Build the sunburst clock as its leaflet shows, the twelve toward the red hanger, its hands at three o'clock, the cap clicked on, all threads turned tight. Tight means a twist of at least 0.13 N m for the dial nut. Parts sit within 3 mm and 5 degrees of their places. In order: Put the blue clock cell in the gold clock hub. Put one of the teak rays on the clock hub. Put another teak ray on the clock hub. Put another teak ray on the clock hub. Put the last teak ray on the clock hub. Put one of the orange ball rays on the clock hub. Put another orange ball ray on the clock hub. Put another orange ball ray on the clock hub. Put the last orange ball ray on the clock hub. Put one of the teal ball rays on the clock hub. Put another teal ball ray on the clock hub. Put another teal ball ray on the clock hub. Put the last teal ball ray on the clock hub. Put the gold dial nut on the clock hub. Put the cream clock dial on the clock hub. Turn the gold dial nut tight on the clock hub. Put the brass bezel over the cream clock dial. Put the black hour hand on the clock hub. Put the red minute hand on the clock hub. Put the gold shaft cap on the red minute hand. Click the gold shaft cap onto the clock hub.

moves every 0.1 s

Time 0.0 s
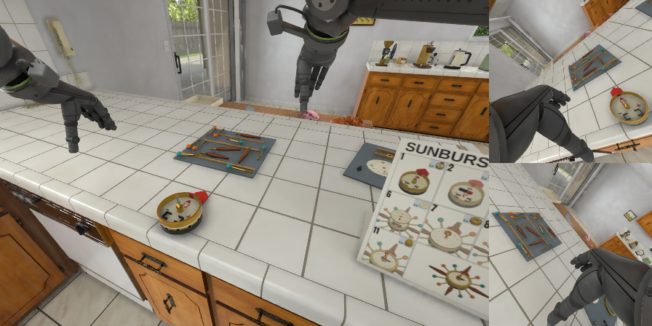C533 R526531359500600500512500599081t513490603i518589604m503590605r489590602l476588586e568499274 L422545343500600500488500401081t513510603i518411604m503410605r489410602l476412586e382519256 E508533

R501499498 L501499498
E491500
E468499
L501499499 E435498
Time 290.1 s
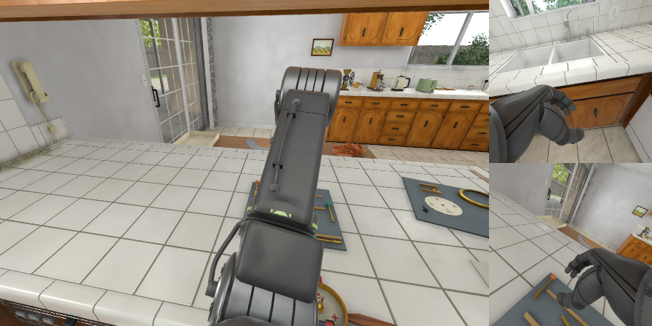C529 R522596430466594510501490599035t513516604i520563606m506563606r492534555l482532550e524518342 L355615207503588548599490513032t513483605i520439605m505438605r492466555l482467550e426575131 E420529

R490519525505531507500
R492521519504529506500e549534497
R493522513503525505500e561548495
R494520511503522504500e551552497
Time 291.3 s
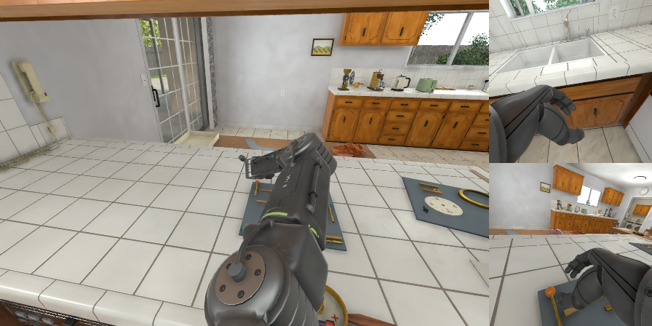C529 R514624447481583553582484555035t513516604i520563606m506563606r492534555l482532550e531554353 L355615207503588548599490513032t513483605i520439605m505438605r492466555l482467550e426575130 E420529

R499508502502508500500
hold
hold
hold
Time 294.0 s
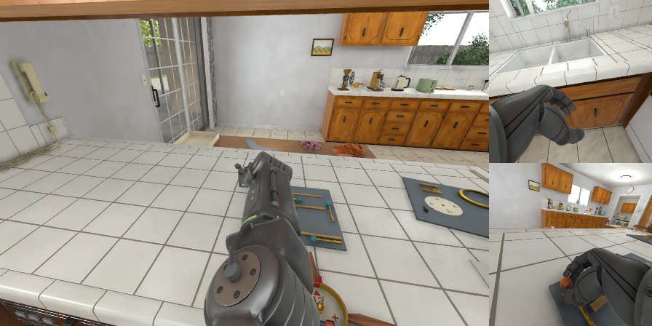C529 R511637456485582556586483548019t513522604i520553605m506554605r492534555l482532550e511566357 L355615207503588548599490513032t513483605i520439605m505438605r492466555l482467550e426575130 E420529

Rt500499500i499496500m499500500
Rt500504499i499499500m499498499
Rt501511497i499497499m499495498r500500498l500501499
Rt501514496i499496498m500494497l501500498
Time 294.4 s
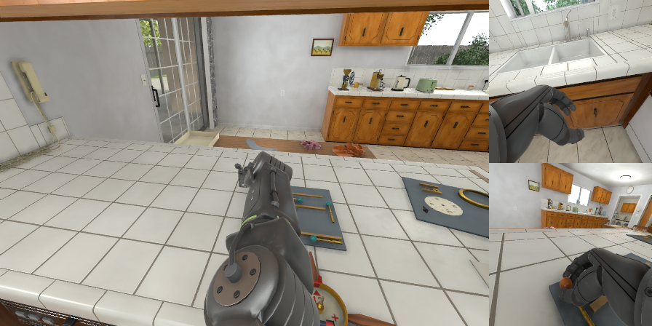C529 R511637456485582556586483548017t513523604i520552606m505552605r492534555l482533550e511566357 L355615207503588548599490513032t513483605i520439605m505438605r492466555l482467550e426575130 E420529

Ri499495498r500500497
Ri499493498m500493498l501500498
Rt500512497r500500498l500500498
Rr500500498l500500498
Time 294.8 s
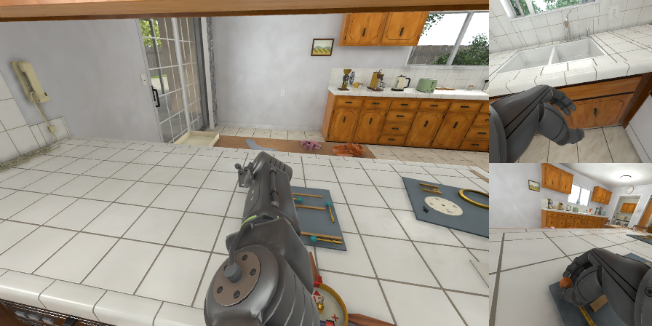C529 R511637456485582556586483548015t513524604i520552605m505552605r492534552l483533547e511566357 L355615207503588548599490513032t513483605i520439605m505438605r492466555l482467550e426575130 E420529

Ri499494498r500500498l500500498
hold
Rr499500498l501499500
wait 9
R501488499
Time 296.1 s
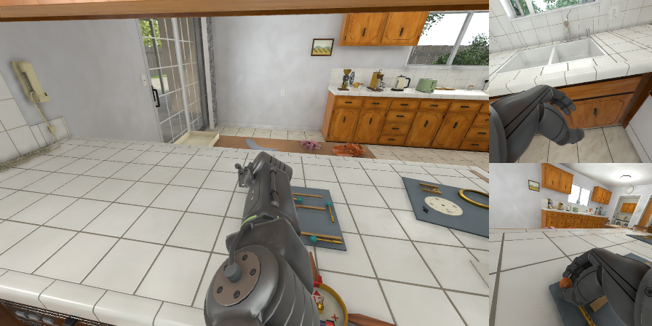C529 R511637456485582556586483548015t513524604i520551605m505552606r491533550l483532546e511566357 L355615207503588548599490513032t513483605i520439605m505438605r492466555l482467550e426575130 E420529

R501476499
R501459499
R501448498
R501448498
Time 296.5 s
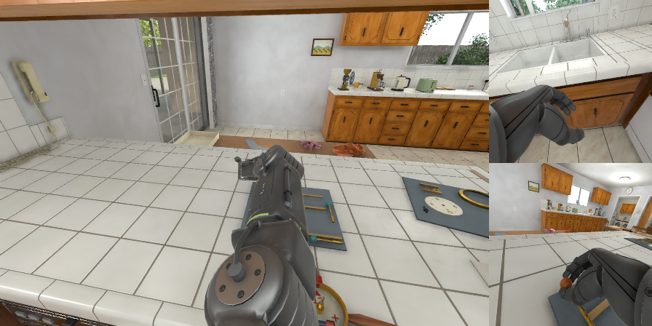C529 R511627456486582556586482548015t513524604i520551605m505552606r491533550l483532546e519561356 L355615207503588548599490513032t513483605i520439605m505438605r492466555l482467550e426575130 E420529

R501455499e526488493
R501470499
hold
hold
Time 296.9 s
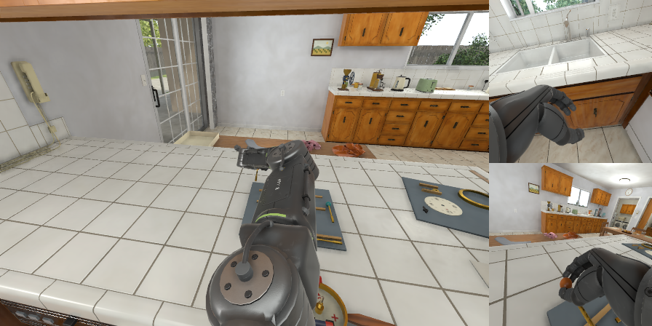C529 R511616456486582556586483548015t513524604i520551605m505552606r491533550l483532546e525558355 L355615207503588548599490513032t513483605i520439605m505438605r492466555l482467550e426576130 E420529

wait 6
R500499499
R500499498
hold
hold
hold
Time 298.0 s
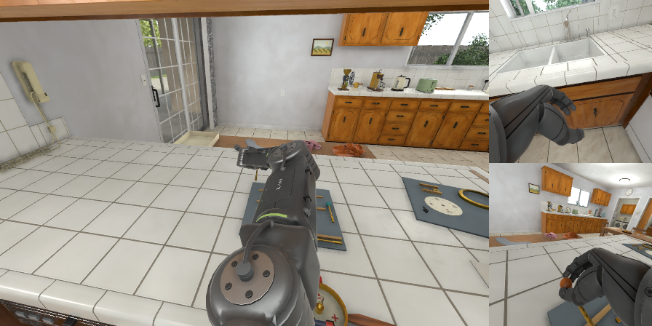C529 R511616456485582556586483548015t513524604i520551605m505552606r491533550l483532546e526558355 L355615207503588548599490513032t513483605i520439605m505438605r492466555l482467550e426575130 E420529

R501499499 B499500499
B491501494
B477504484
B463507474
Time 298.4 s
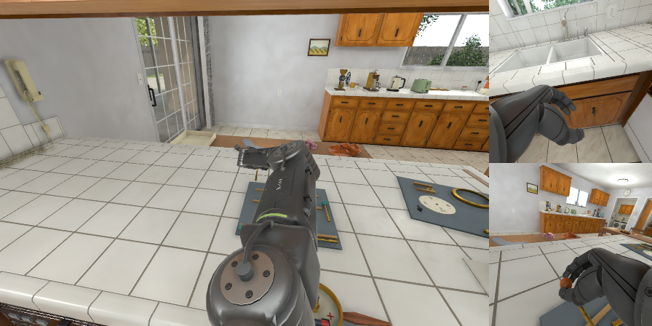C529 R512616455486582556586482548015t513524604i520551605m505552606r491533550l483532546e529558354 L356616207503588548599489513032t513483605i520439605m505438605r492466555l482467550e429575129 E421529

B452508467
B447509464
B449509465
B457508470
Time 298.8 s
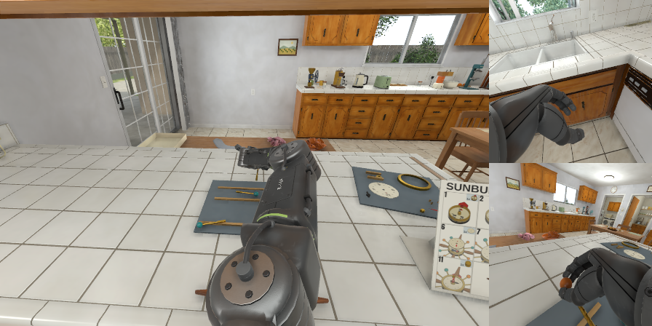C529 R511616456485581556586483548015t513524604i520551605m505552606r491533550l483532546e524558355 L355614207502588548599490513032t513483605i520439605m505438605r492466555l482467550e424575130 E420529

B470505478
B485502489
B490499489
B480495476
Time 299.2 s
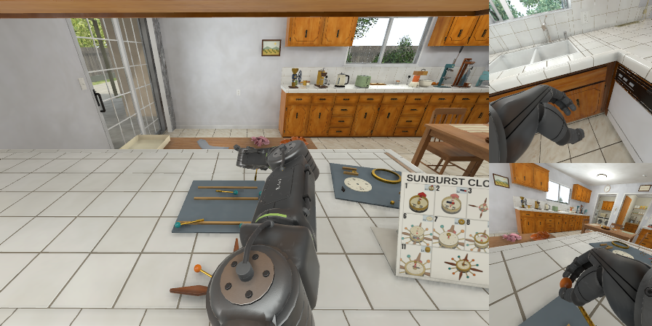C529 R510616456485582556586483548015t513524604i520551605m505552606r491533550l483532546e525558356 L355615208503587548599490513032t513483605i520439605m505438605r492466555l482467550e426576131 E420529

B465491458
B455488447
B452488444
B457489450
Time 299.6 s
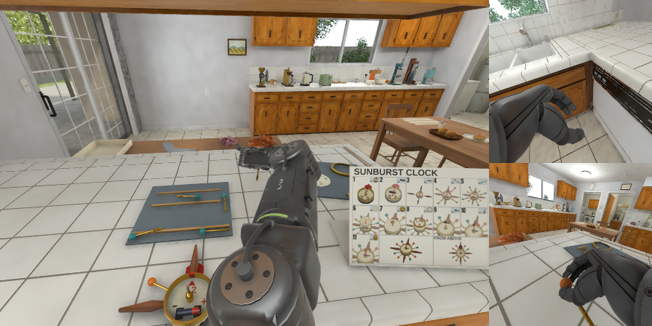C529 R512616455485582556586483548015t513524604i520551605m505552606r491533550l483532546e525558354 L356614207502588548599490513032t513483605i520439605m505438605r492466555l482467550e426575129 E420529

B469492464
B486497483
hold
hold
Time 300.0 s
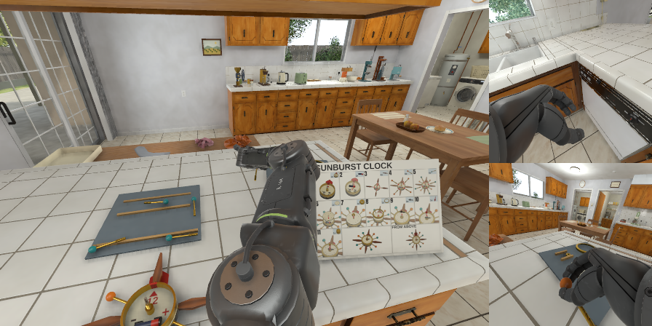C529 R510616455485582556586483548015t513524604i520551605m505552606r491533550l483532546e524558355 L354615207503588548599490513032t513483605i520439605m505438605r492466555l482467550e425576130 E420529

hold
hold
hold
hold
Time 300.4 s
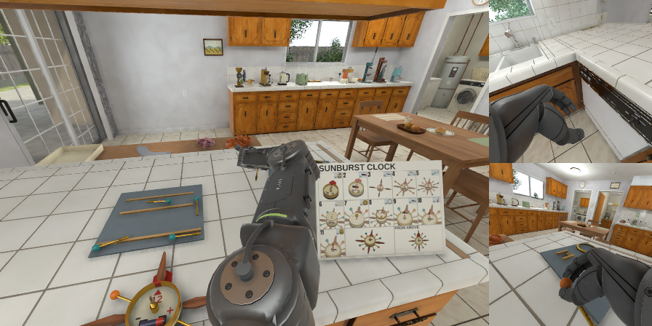C529 R511616456485582556586483548015t513524604i520551605m505552606r491533550l483532546e525558354 L355614207503588548599490513032t513483605i520439605m505438605r492466555l482467550e426575130 E420529

hold
hold
hold
hold
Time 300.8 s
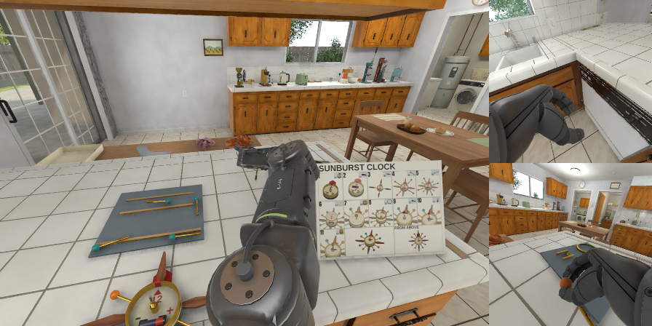C529 R511616456486582556586482548015t513524604i520551605m505552606r491533550l483532546e526558355 L355615207503588548599490513032t513483605i520439605m505438605r492466555l482467550e426576130 E420529

hold
hold
hold
R498500489500494500500
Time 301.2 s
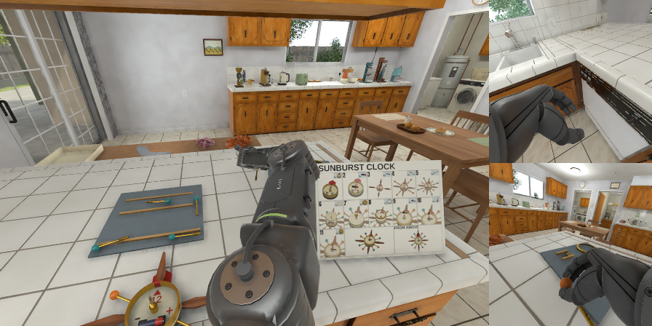C529 R511616456485582556586483548015t513524604i520551605m505552606r491533550l483532546e525558355 L355615207503588548599490513032t513483605i520439605m505438605r492466555l482467550e426575130 E420529

R495501478500486500500
R492503464500477500500
R489504453500471501500
R487505445500467501500
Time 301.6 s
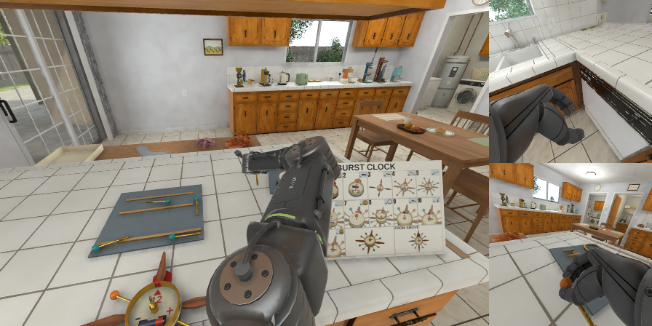C529 R508617447475582552574482564015t513524604i520551605m505552606r491533550l483532546e537553350 L355615207503588548599490513032t513483605i520439605m505438605r492466555l482467550e426575130 E420529

R485506442499464501500
R484506441499463501500
R483506442499463501500
R484507442499463501500
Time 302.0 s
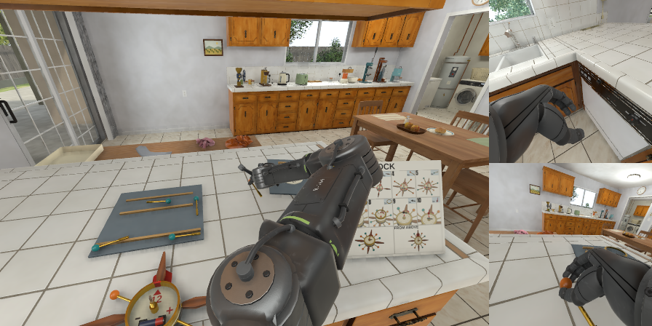C529 R503619428457582538544482588015t513524604i520551605m505552606r491533550l483532546e551549340 L355615207503588548599490513032t513483605i520439605m505438605r492466555l482467550e426576131 E420529

R484507442499463501500
R484507442499463501500
R484506443499463501500
R483506443499462501500
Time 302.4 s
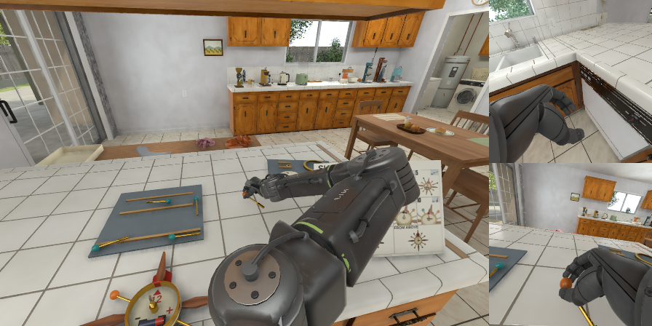C529 R497621410445582518506483598015t513524604i520551605m505552606r491533550l483532546e561551331 L355615208503588548599490513032t513483605i520439605m505438605r492466555l482467550e426576131 E420529

R483506443499462501500
R483506443499462501500
R483506444499463501500
R483507444499463500500
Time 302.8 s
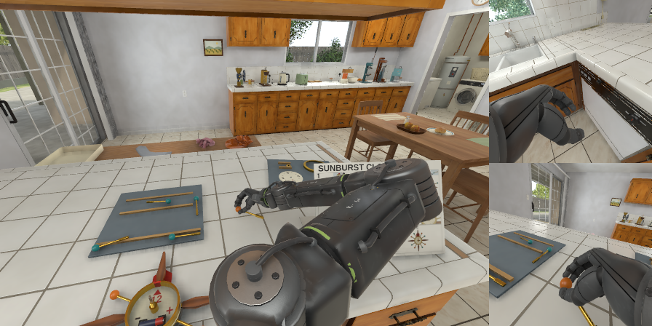C529 R491624391442581493466483592015t513524604i520551605m505552606r491533550l483532546e566553325 L355615208503588548599490513032t513483605i520439605m505438605r492466555l482467550e426576131 E420529

R483506445499463500500
R484506449499463500500e499505502
R485508455499465500500e496507507
R489517465499474500500e495513509
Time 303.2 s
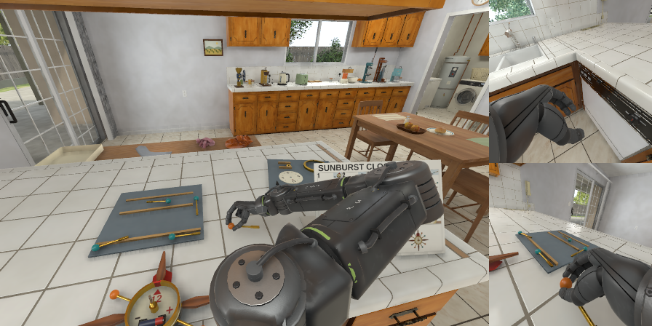C529 R486626374450582471432484572015t512524604i520551605m505552606r491533550l483532546e566554325 L355615208503588548599490513032t513483605i520439605m505438605r492466555l482467550e426575131 E420529

R493526475
R496529485
R499527492
R500521496
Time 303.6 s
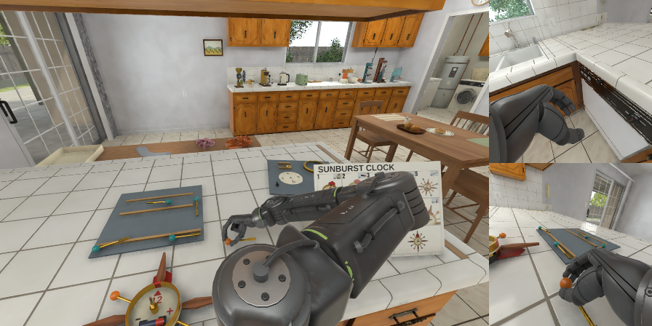C529 R484635367454581464424484563015t512524604i520551605m505552606r491533550l483532546e564561327 L355616208503588548599490513032t513483605i520439605m505438605r492466555l482467550e426576131 E420529

R501516498
R501510499
hold
hold
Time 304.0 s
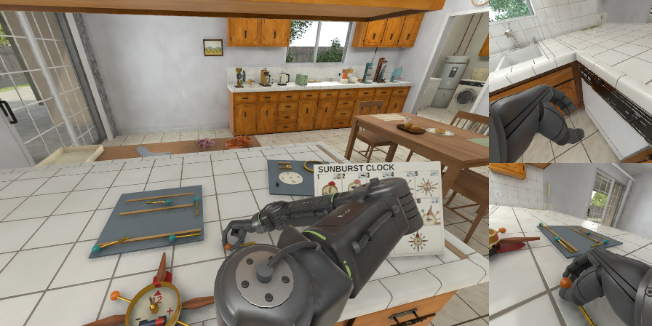C529 R484640367454581464423485562015t513524604i520551605m505552606r491533550l483532546e564564328 L355616208503588548599490513032t513483605i520439605m505438605r492466555l482467550e426576131 E420529

hold
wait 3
Rt500506499i499497499m500497499l499500500
Rt500501500i500499500m500499500l500500501
Rt500499500i500501500m500501500l501500500
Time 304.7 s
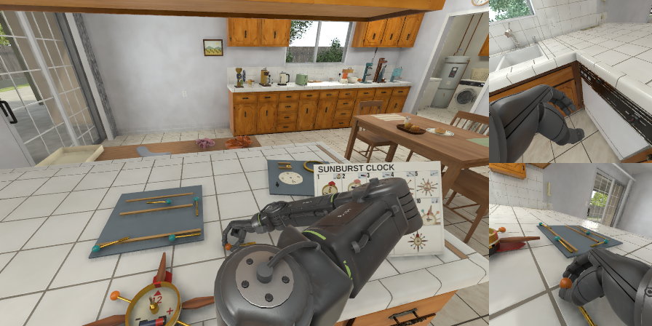C529 R484640367454581464423485562017t512523605i520551605m505552606r491533550l482532546e564564328 L355616208503588548599490513032t513483605i520439605m505438605r492466555l482467550e426576131 E420529

Rt500499500i500502500m500502500l501500500
Rt500498500i500503500m500503500
Rt500498500i500503500m500503500
Rt500492500i500509500m500510500r500500502l500500501
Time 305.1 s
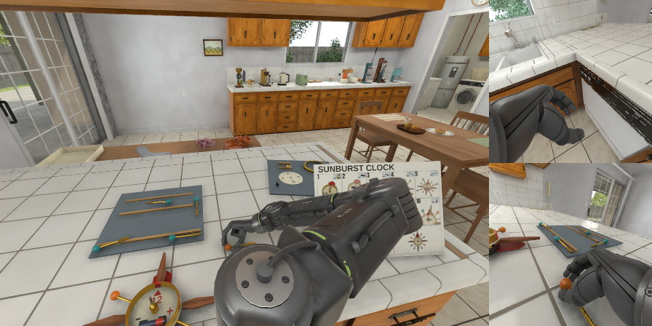C529 R484640367454581464423485562021t512521605i520554605m505555606r491533549l482532546e564564328 L355616208503588548599490513032t513483605i520439605m505438605r492466555l482467550e426576131 E420529

Rt500494500i500509500r500500503
Rt500496500m500506499l500501503
hold
Rr500500502l500501502
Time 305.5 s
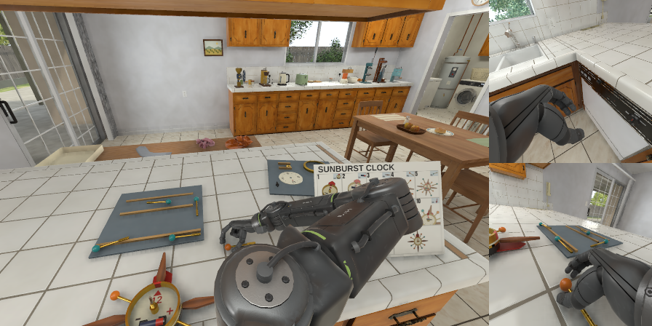C529 R484640367454581464423485562035t512515605i520563605m505563605r491533552l482533548e564564328 L355616208503588548599490513032t513483605i520439605m505438605r492466555l482467550e426576131 E420529

hold
Rr500500502l500500501
Rl500500501
hold
Rr500500501
R503495501
R508487504
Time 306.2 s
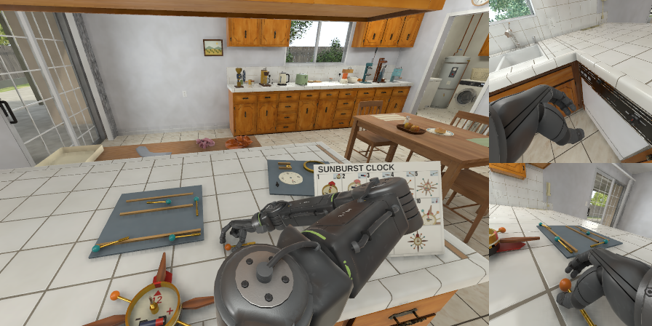C529 R484639367454581464423485562035t512515605i520563605m505563605r492533555l482533550e564564328 L355616208503588548599490513032t513483605i520439605m505438605r492466555l482467550e426576131 E420529

R512480507
R514476509
R512479508
hold
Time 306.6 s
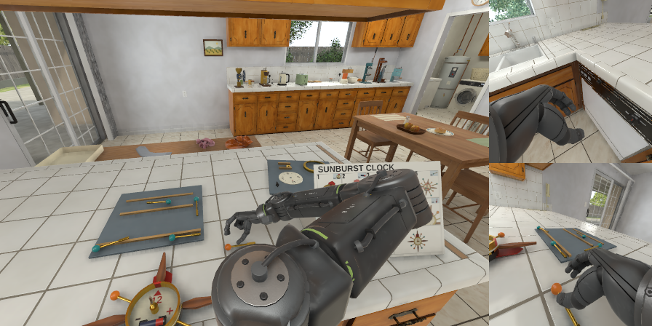C529 R488632370454581464423485562035t512515605i520563605m505563605r492533555l482533550e565559327 L355616208503588548599490513032t513483605i520439605m505438605r492466555l482467550e426576131 E420529

hold
hold
hold
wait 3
R500499498500493500500
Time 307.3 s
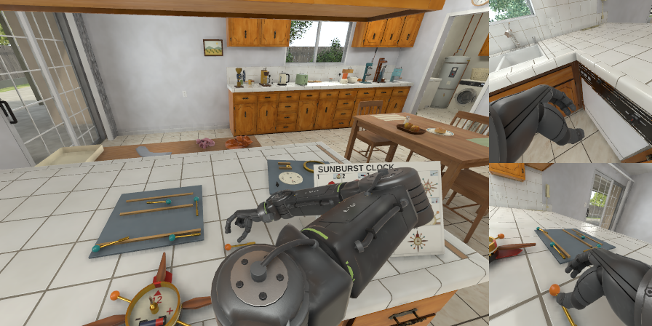C529 R488632370454581464423485562035t512515605i520563605m505563605r492533555l482533550e565558327 L355616208503588548599490513032t513483605i520439605m505438605r492466555l482467550e426576131 E420529

R499498498501486499500
R497498497501477498500e486500518
R496497496501471497500
R495497495502466497500
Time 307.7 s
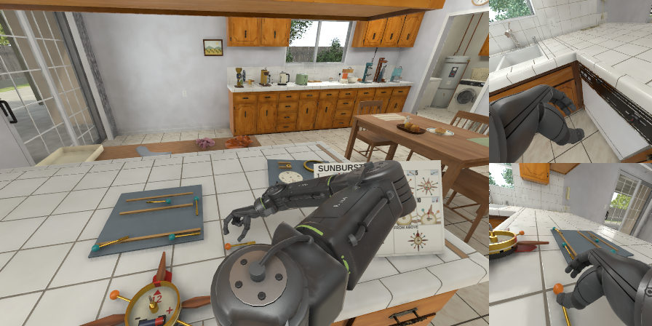C529 R487630369467583455410486540035t512515605i520563605m505563605r492533555l482533550e561557332 L355615208503588548599490513032t513483605i520439605m505438605r492466555l482467550e426575131 E420529

R495497495502465497500
R495497494502464498500
R495497494502464498500
R495497494503463498500e469502525
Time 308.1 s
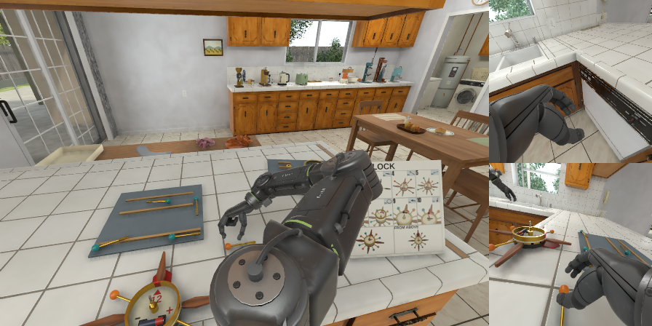C529 R486630367489585448401488501035t512515605i520563605m505563605r492533555l482533550e551557341 L355615208503588548599490513032t513483605i520439605m505438605r492466555l482467550e426575131 E420529

R495497493503463498500e469503523
R495497493504463498500e468502522
R495497493504464498500e465495521
R496497493503467499500e466492519
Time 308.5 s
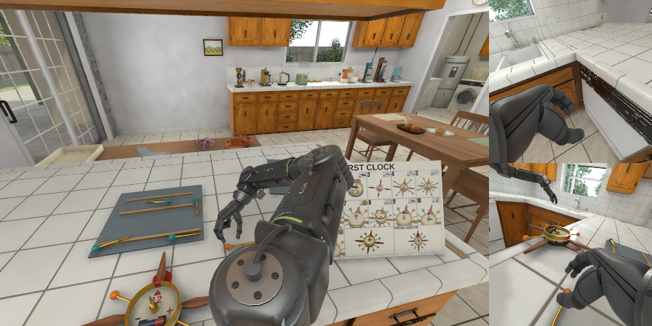C529 R485629365512587452409491460035t512515605i520563605m505563605r492533555l482533550e541557348 L355615207503588548599490513032t513483605i520439605m505438605r492466555l482467550e426576131 E420529

R496497493503470499500e466485516
R497497494503473500500e461477516
R497497494503475500500e457470514
R497498493502476500500e454470512
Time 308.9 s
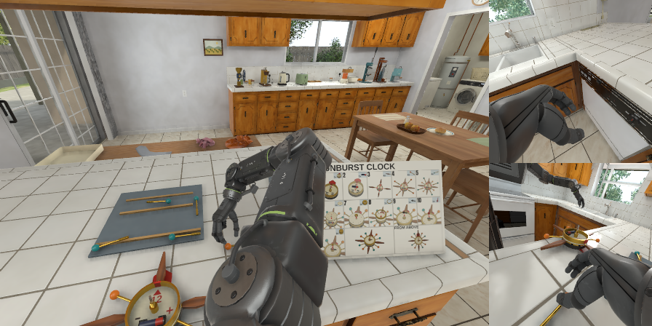C529 R485628364525588461425493434035t512515605i520563605m505563605r492533555l482533550e529550353 L355615207503588548599490513032t513483605i520439605m505438605r492466555l482467550e426575130 E420529

R497499492502475500500e453474510
R497500491502473500500e452476507
R497499491502471500500e453478504
R497499491502468501500e457482502
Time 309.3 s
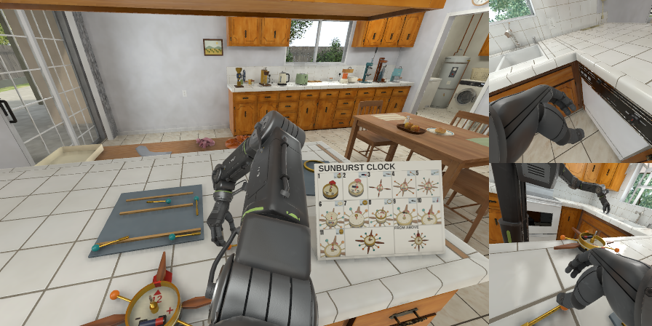C529 R484628363536589473448494415035t512515605i520563605m505563605r492533555l482533550e515541355 L355615207503588548599490513032t513483605i520439605m505438605r492466555l482467550e426575130 E420529

R497498490502466501500e462485500
R497498490503464502500e466485498
R497497490503464502500e466483496
R497497491503464503500e464480493
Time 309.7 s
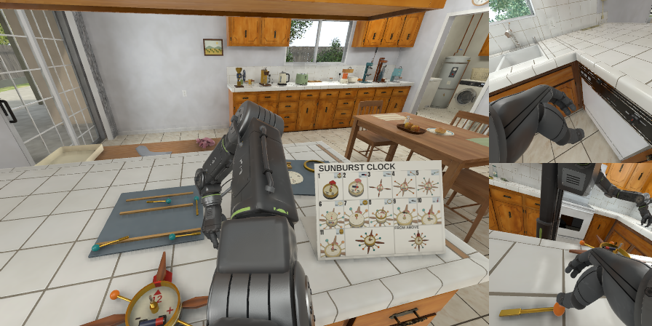C529 R483627361541591491486497401035t512515605i520563605m505563605r492533555l482533550e503536355 L355615207503588548599490513032t513483605i520439605m505438605r492466555l482467550e426575130 E420529

R498497491502464503500e461478490
R498497491502464503500e459477487
R498497490501465503500e462478485
R498497492501469503500e471482487
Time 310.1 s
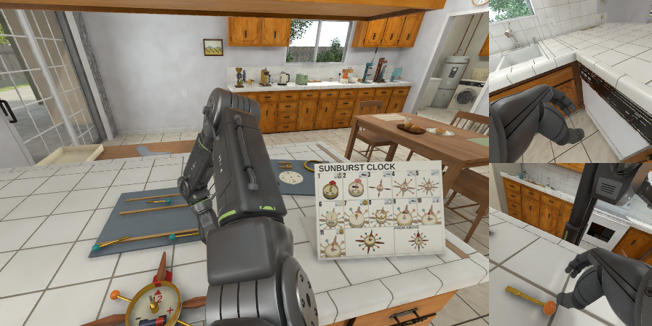C529 R482627359538592509526499404035t512515605i520563605m505563605r492533555l482533550e491528351 L355615207503588548599490513032t513483605i520439605m505438605r492466555l482467550e426575130 E420529

R500498493500475502500
R500498496500484502500
R501499498500492501500
hold
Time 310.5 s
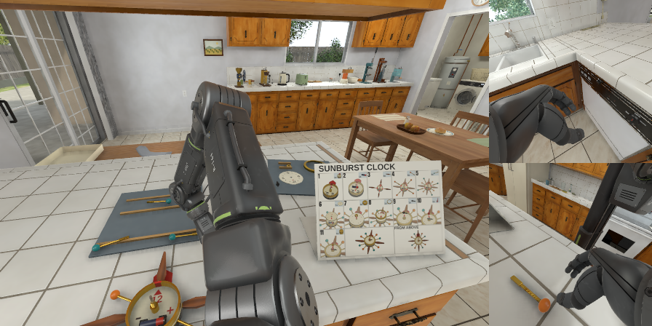C529 R482627358534593516544499410035t512515605i520563605m505563605r492533555l482533550e486525348 L355615208503588548599490513032t513483605i520439605m505438605r492466555l482467550e426575131 E420529

R501499499
hold
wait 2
R500507508500499500500
R499516517500497500500
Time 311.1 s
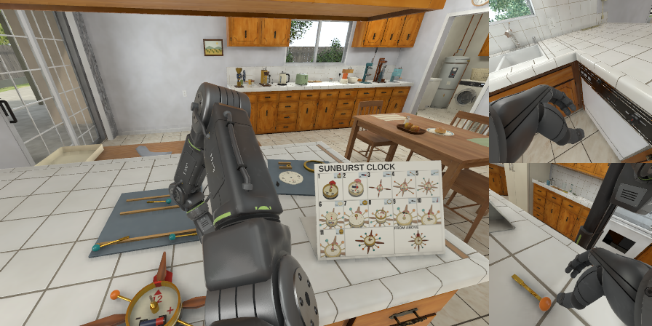C529 R481628359534593516544499410035t512515605i520563605m505563605r492533555l482533550e486526349 L355615208503588548599490513032t513483605i520439605m505438605r492466555l482467550e426576131 E420529

R500524521500496500500
R502528521
R505527515
R507523509501499501500
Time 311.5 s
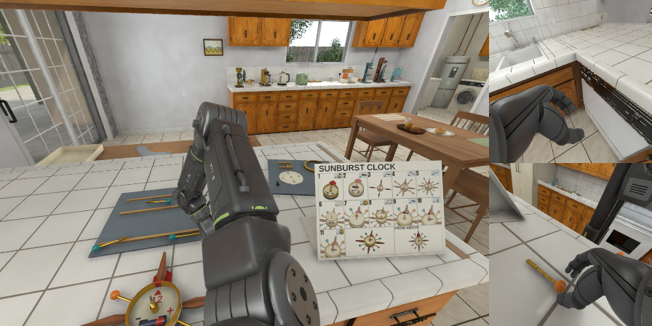C529 R482637365534593517547499412035t512515605i520563605m505563605r492533555l482533550e485535352 L355615207503588548599490513032t513483605i520439605m505438605r492466555l482467550e427575130 E420529

R506514503
hold
hold
R501500499
hold
